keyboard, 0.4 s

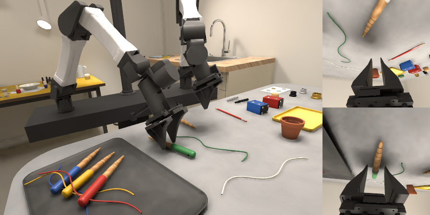R 0 295 491, 42 84 -36, 65 0 76, 46. L 142 226 617, 44 89 -12, 28 -1 96, 23. Camera 312, -2 34 94, 100 6 0

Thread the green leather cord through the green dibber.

R> f1 x42 L> x1
